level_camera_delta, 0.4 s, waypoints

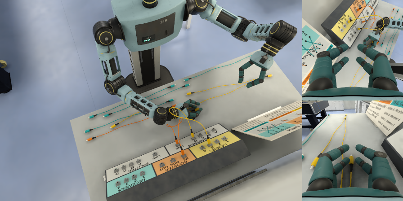R 215 1039 394, 90 33 30, 32 0 -95, 13, tips 19 -15 131, 19 15 131, -19 14 131, -19 -15 131. L 372 776 411, -44 71 -56, -78 0 62, 20, tips 19 18 131, 19 -18 131, -19 -18 131, -19 18 131. Base. Camera 1075, -3 92 39, 100 3 0

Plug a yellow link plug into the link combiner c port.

R495499494500500500501t500500500i500500500m500501500r500500500 L500500500500500500499i500501500m500500500r500500500 B500500500
